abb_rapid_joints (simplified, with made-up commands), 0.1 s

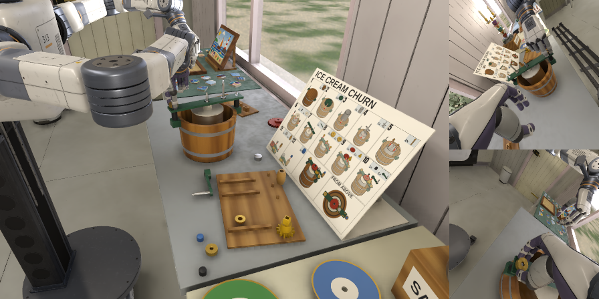R joints 91 38 -91 112 106 -56 -27, 429 -20 968, 0 -1 -100, -11 99 -1, 19, tips 13 30 124, 24 63 125, 6 65 125, -9 40 62, -21 40 56. L joints 103 70 -98 112 111 -58 -25, 487 238 1012, 0 0 -100, -45 89 0, 35, tips 15 -22 125, 24 -72 126, 6 -71 125, -10 -40 66, -21 -39 60. Torso joints 664. Base. Camera 431 -895 1341, 15 83 -53, 98 -18 0
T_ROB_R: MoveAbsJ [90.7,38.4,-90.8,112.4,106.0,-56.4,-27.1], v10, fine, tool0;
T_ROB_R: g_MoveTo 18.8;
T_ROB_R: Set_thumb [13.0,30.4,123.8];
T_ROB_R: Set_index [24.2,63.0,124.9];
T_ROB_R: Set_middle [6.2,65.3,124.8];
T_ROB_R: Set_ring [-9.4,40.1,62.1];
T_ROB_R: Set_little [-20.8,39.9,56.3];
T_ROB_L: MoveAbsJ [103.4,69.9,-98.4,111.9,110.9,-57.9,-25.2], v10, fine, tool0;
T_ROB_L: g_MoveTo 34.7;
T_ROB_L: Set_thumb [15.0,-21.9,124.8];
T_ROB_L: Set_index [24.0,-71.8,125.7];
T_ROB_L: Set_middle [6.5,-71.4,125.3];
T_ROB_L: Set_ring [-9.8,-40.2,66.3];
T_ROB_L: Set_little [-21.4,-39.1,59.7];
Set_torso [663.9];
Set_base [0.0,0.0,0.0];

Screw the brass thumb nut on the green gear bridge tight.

T_ROB_R: MoveAbsJ [94.1,41.0,-95.3,121.3,85.6,-49.9,9.7], v400, fine, tool0;
T_ROB_R: g_MoveTo 4.0;
T_ROB_R: Set_thumb [16.8,49.7,116.9];
T_ROB_R: Set_index [22.1,54.3,122.5];
T_ROB_R: Set_middle [5.5,55.0,120.6];
T_ROB_R: Set_ring [-9.4,40.1,60.0];
T_ROB_R: Set_little [-20.9,39.8,55.0];
T_ROB_L: MoveAbsJ [103.0,69.9,-98.6,111.8,110.7,-57.5,-25.4], v20, fine, tool0;
T_ROB_L: g_MoveTo 34.5;
T_ROB_L: Set_thumb [15.1,-21.9,124.8];
T_ROB_L: Set_index [24.0,-71.4,125.7];
T_ROB_L: Set_ring [-9.8,-40.2,66.4];
T_ROB_L: Set_little [-21.4,-38.7,59.7];
Set_torso [666.8];
